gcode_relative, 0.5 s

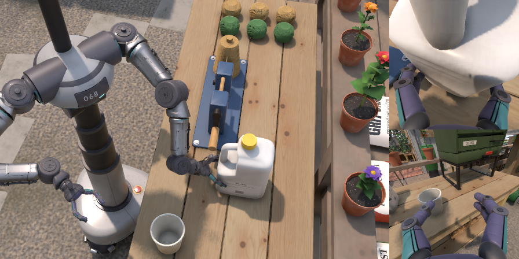R 386 -196 220, 96 20 -21, 21 -98 0, 56, tips 0 -34 96, 8 33 97, -8 33 97. L 467 228 71, 42 73 -53, 86 -50 -1, 83, tips 0 53 93, 8 -55 93, -8 -47 96. Camera 961 -318 1385, -43 37 -83, 64 77 1

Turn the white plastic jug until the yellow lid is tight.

T1 G91 G1 X0.1 Y0.3 Z0.0 A0.0 B0.0 C0.0 S56.1
T2 G91 G1 X15.5 Y68.0 Z-0.7 A-0.2 B-0.3 C-2.2 S77.1
T2 M100 (thumb) 0.0 -1.7 0.2
T2 M100 (index) 0.0 -2.0 -0.8
